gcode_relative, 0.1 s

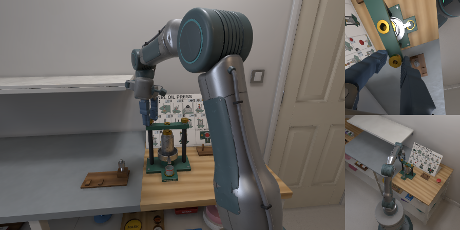R 518 213 230, 2 1 -100, -82 57 -1, 37. Base. Camera -180 167 515, 93 -8 -35, -9 -100 -1

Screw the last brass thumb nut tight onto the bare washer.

G91 G1 X-0.1 Y-3.5 Z-0.4 A-0.1 B0.0 C12.0 S37.1
